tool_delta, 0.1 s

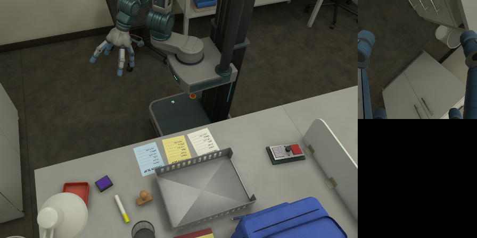R -259 1007 1046, -32 89 -33, -84 -43 -33, 160, tips 0 -93 158, 93 0 158, 0 93 158, -93 0 158. Base. Camera 1240, 3 81 59, 100 -3 0

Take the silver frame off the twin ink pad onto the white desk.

R500501502500500500500i500500500m500500500r500500500 B530501540
